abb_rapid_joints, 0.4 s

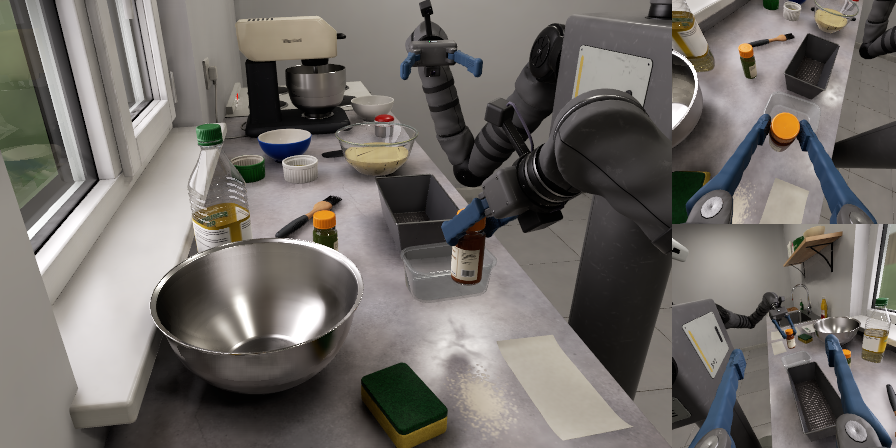R joints 12 29 41 137 -90 113 -55, 301 -227 298, 19 98 -7, 98 -19 -1, 124. L joints 27 62 -12 137 -107 90 -45, 384 164 154, 18 -71 -68, -97 -24 0, 42. Camera 649 771 474, -12 -89 -43, -99 15 -3
T_ROB_R: MoveAbsJ [12.4,29.0,40.9,137.3,-89.8,112.6,-54.8], vmax, fine, tool0;
T_ROB_R: g_MoveTo 124.0;
T_ROB_L: MoveAbsJ [26.8,61.6,-11.8,136.9,-106.6,89.9,-45.4], vmax, fine, tool0;
T_ROB_L: g_MoveTo 41.6;

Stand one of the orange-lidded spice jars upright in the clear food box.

T_ROB_R: MoveAbsJ [12.4,29.0,41.0,137.3,-89.8,112.5,-54.7], vmax, fine, tool0;
T_ROB_L: MoveAbsJ [42.4,49.7,-28.3,137.4,-110.0,95.7,-45.7], vmax, fine, tool0;
T_ROB_L: g_MoveTo 24.2;
